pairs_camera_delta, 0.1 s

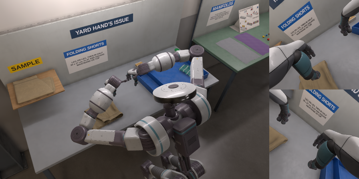R -21 -73 1836, -2 67 74, -64 -58 51, 68, tips 21 14 153, 30 102 155, 6 102 155. L -196 14 1747, -1 68 73, 53 63 -57, 68, tips 21 -14 153, 30 -102 155, 5 -102 155. Base. Camera 2328, 2 -68 -73

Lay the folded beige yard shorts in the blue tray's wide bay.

R: position x=+0 y=+0 z=-1 grip=+1 thumb thumb_x=+0 thumb_y=+0 thumb_z=+0 index index_x=+0 index_y=+0 index_z=+0 middle middle_x=+0 middle_y=+0 middle_z=+0 | L: position x=+0 y=+0 z=-1 grip=+1 thumb thumb_x=+0 thumb_y=+0 thumb_z=+0 index index_x=+0 index_y=+0 index_z=+0 middle middle_x=+0 middle_y=+0 middle_z=+0 | base forward=+2 left=+29 turn_left=+0.1
